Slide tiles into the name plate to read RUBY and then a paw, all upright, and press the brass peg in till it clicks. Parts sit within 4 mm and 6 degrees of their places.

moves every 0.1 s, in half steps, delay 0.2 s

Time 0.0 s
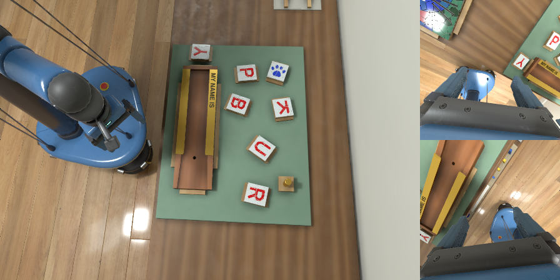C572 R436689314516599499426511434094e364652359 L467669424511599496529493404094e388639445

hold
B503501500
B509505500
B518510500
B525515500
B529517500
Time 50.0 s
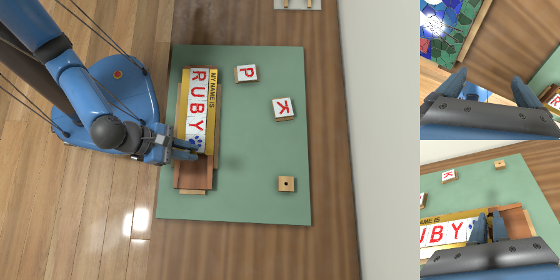C572 R479701303578563495494500400016e387675370 L483691441511599496529493404094e404661462

R500512500
R500512500
hold
hold
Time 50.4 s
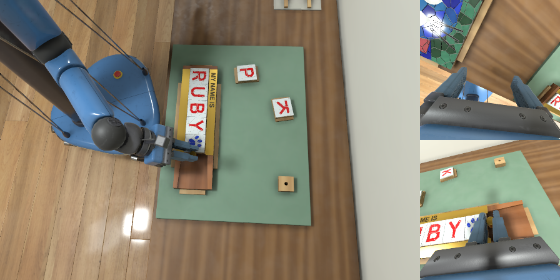C572 R479704303578562495494500400016e387675371 L483691441511599496529493404094e404661462

hold
R500512500
R500516500
R499518498
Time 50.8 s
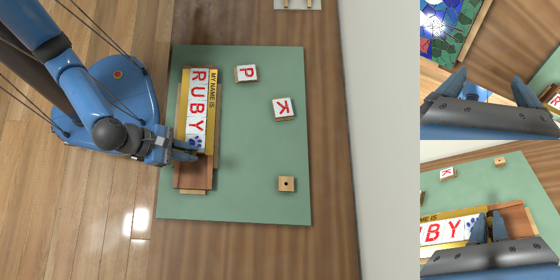C572 R479704303578562495494500400016e387675371 L483691441511599496529493404094e404661462

R499522498
hold
R500520500
hold
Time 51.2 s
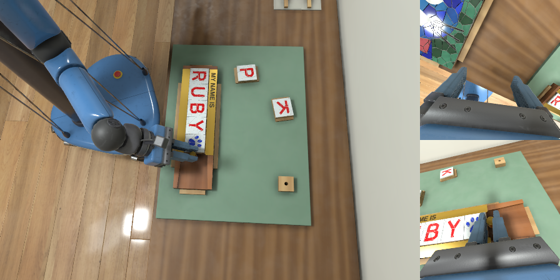C572 R479705303579561495494500400016e387675371 L483691441511599496529493404094e404661462

hold
R500514500500500503510
R499510498500500500500
R499504498
R499500498
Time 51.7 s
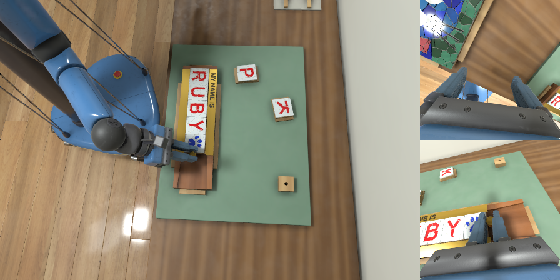C572 R479705303579561494494499400016e386675371 L483691441511599496529493404094e404661462

R499490498
R500478500498500501487
R501476502
R504480502
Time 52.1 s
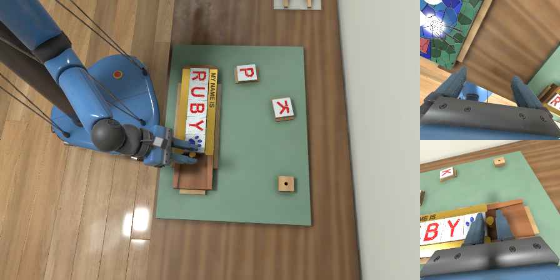C572 R479704303579561495494500400026e386675372 L483691441511599496529493404094e404661462

R503488500
hold
hold
R500500500500500500487
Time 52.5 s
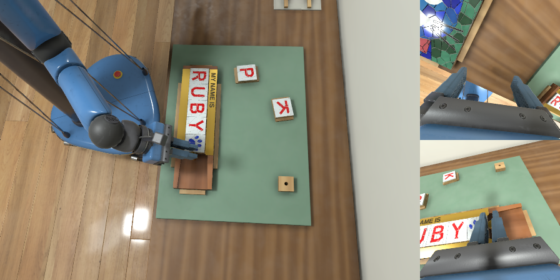C572 R479700304579561494494499400013e387675371 L483691441511599496529493404094e404661462

hold
hold
hold
R500502500
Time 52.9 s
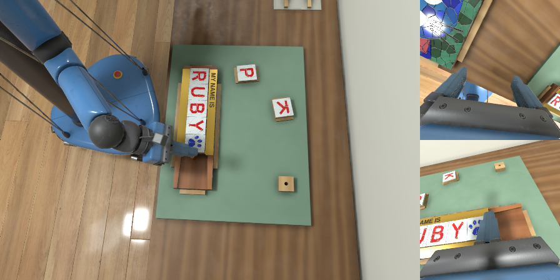C572 R479700303579561494494499400000e387675371 L483691441511599496529493404094e404661462

R500508500
R498514501
R498516501
R498520501
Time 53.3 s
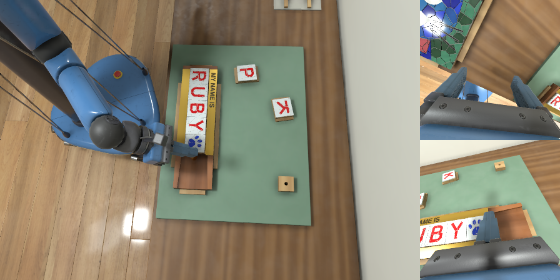C572 R479701303579561494494499400000e387675371 L483691441511599496529493404094e404661462

R500528500
R500534500
R503534500
R501534502
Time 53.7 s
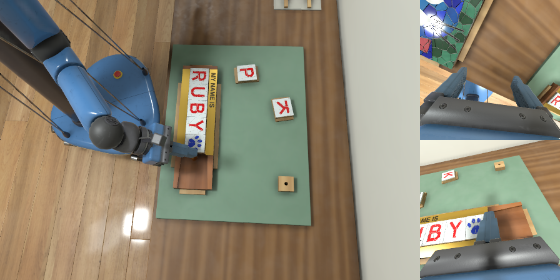C572 R479702303580559494493498400000e386675371 L483691441511599496529493404094e404661462

hold
hold
hold
R500522500502500503500
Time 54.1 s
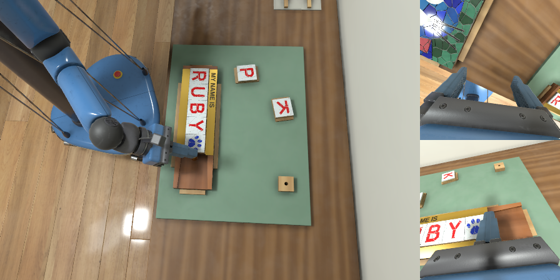C572 R479702303581558493493498400000e386675372 L483691441512599496529493404094e404661462

R497504500500500500540
R493476501500500503540
R484442499500500503540
R460418503500500500540
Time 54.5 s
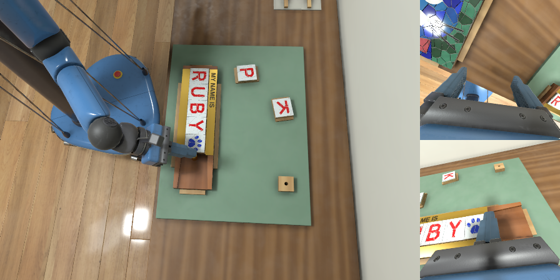C572 R478702303581558493493498400000e386675373 L483691441511599496529493404094e404661462

R442414507500500500540
R449430506500498500540
R467456503500498500540
R486482501500500500535
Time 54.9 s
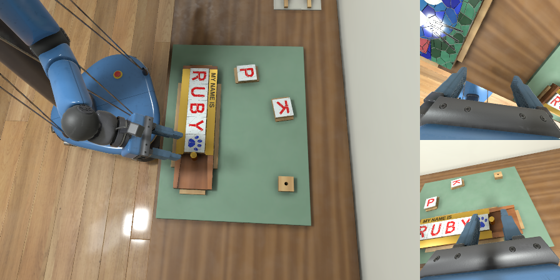C572 R469685304581558493493497400052e385675374 L483691441511599496529493404094e404661462

R497496500
hold
hold
hold
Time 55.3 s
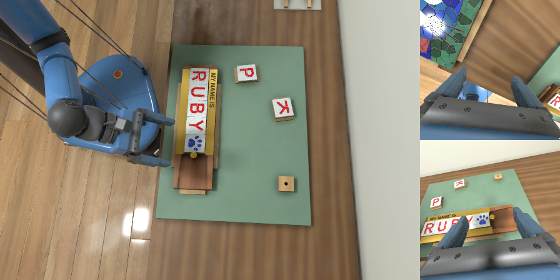C572 R466681304581558493493497400094e385675375 L483691441511599496529493404094e404661462

hold
hold
hold
hold
hold
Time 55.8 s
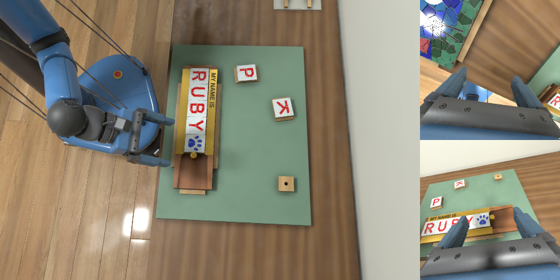C572 R466681304581558493494497400094e385675375 L483691441511599496529493404094e404661462

hold
hold
hold
hold
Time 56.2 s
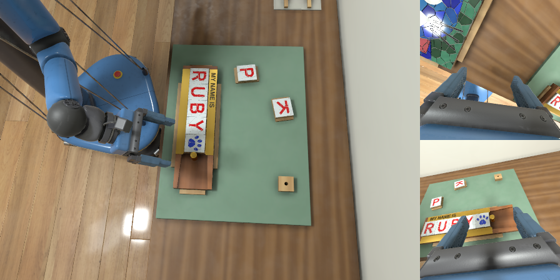C572 R466681304581558493494497400094e385675375 L483691441511599496529493404094e404661462

hold
hold
hold
hold
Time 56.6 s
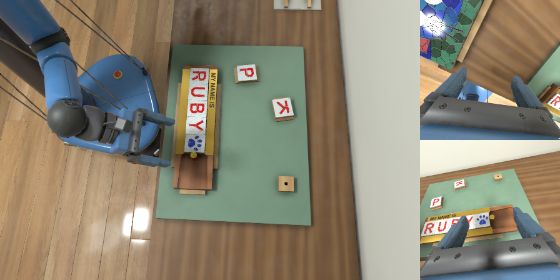C572 R466681304581558493494497400094e385675375 L483691441511599496529493404094e404661462

done
